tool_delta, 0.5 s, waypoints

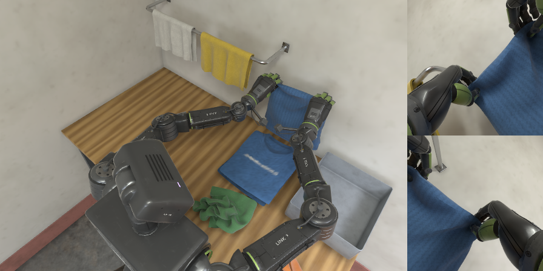R 452 740 792, 60 38 71, 9 -91 41, 2, tips 17 45 121, 19 63 126, 3 61 126, -13 56 122, -27 56 109. L 306 760 920, 61 39 68, -38 91 -18, 3, tips 18 -46 120, 24 -65 126, 4 -64 126, -13 -57 122, -28 -58 109. Base. Camera 1924, 0 76 65, 100 0 0

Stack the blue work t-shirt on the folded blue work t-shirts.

R540328429538508501498t503525486i500476491m501488494r500498499l500499500 L525670430461506501497t501478488i497523491m500513494r500501500 B500500500
